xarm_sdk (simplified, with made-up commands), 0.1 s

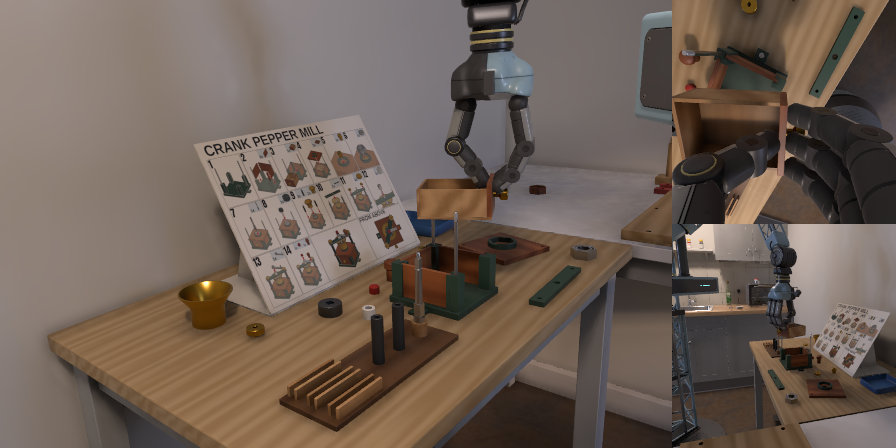R 550 241 1027, -2 -2 -100, -33 -94 2, 2, tips 0 -15 175, 30 10 177, 0 10 177, -30 10 177. Base. Camera -302 478 1212, 96 0 -28, -2 -100 -6
arm.set_servo_cartesian([550.4, 241.2, 1026.7, 178.7, 0.6, -19.2])
arm.set_gripper_position(9)
arm.move_thumb(0.0, -15.0, 175.0)
arm.move_index(30.3, 9.7, 177.4)
arm.move_middle(0.0, 9.8, 177.4)
arm.move_ring(-30.3, 10.0, 177.5)
base.move(0.0, 0.0, 0.0)

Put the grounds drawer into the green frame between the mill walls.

arm.set_servo_cartesian([521.5, 225.6, 989.6, 178.7, 0.6, -34.2])
arm.set_gripper_position(0)
arm.move_thumb(0.0, 2.1, 167.1)
arm.move_index(30.3, 1.5, 174.4)
arm.move_middle(0.0, 1.5, 174.4)
arm.move_ring(-30.3, 1.5, 174.5)
base.move(0.2, 0.0, 0.0)
